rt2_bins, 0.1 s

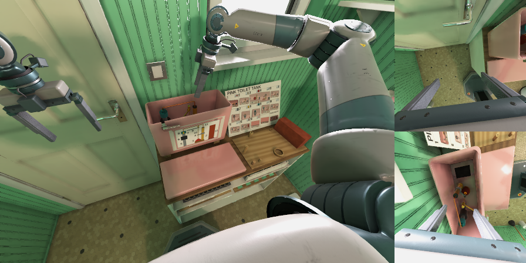R 651 -216 1150, 17 22 -96, -94 33 -9, 82. L 553 263 1135, 0 0 -100, 0 -100 0, 128. Base. Head -20 48. Camera 131 -27 1472, 63 -23 -75, -34 -94 0

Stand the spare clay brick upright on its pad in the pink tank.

0 119 109 120 134 122 119 92 128 128 128 128 128 128 0 128 128 128 128 128
